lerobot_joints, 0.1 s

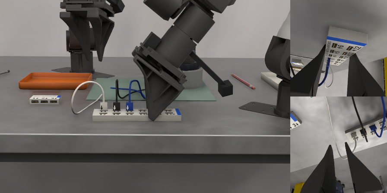R joints 52 15 91 61 95 23, 277 -19 106, 20 13 -97, -47 88 2, 21. L joints 43 -19 151 10 87 -3, 256 113 13, 42 -45 -79, 73 68 0, 39. Camera 826 559 230, -75 -61 -25, -64 77 1
{"right_j1.pos": 51.7, "right_j2.pos": 14.5, "right_j3.pos": 90.8, "right_j4.pos": 61.4, "right_j5.pos": 94.6, "right_j6.pos": 23.5, "right_grip.pos": 28, "left_j1.pos": 42.6, "left_j2.pos": -18.6, "left_j3.pos": 151.1, "left_j4.pos": 9.9, "left_j5.pos": 87.4, "left_j6.pos": -3.2, "left_grip.pos": 52}

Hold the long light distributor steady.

{"right_j1.pos": 51.7, "right_j2.pos": 14.5, "right_j3.pos": 90.8, "right_j4.pos": 61.4, "right_j5.pos": 94.6, "right_j6.pos": 23.5, "right_grip.pos": 28, "left_j1.pos": 41.4, "left_j2.pos": -18.6, "left_j3.pos": 149.5, "left_j4.pos": 12.8, "left_j5.pos": 85.1, "left_j6.pos": -5.8, "left_grip.pos": 39}
